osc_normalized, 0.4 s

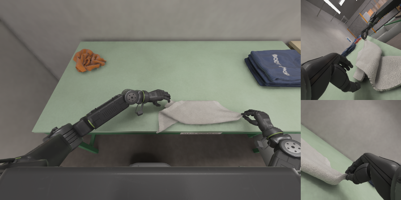R 384 -481 857, 61 14 -78, 79 0 62, 0, tips 11 33 105, 19 43 106, 4 44 107, -11 39 102, -23 40 92. L 460 -74 854, 12 -47 -87, -22 85 -49, 44, tips 13 -11 104, 18 -67 105, 3 -68 105, -10 -68 102, -23 -69 91. Base. Head 0 57. Camera 122 -1 1411, 54 0 -84, 0 -100 0

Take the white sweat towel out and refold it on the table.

[0.000, 0.000, 0.000, 0.000, 0.000, 0.000, 1.00, 0.000, 0.000, 0.000, 0.000, 0.000, 0.000, 0.000, 0.000, 0.000, 0.000, 0.000, 0.000, 0.000, 0.000, 0.000, 0.001, -0.043, -0.113, -0.085, -0.025, 0.003, -0.09, 0.000, 0.000, 0.000, 0.000, 0.000, 0.000, 0.000, 0.000, 0.000, 0.000, 0.000, 0.000, 0.000, 0.000, 0.000, 0.000, 0.000, 0.000, 0.000, 0.000]
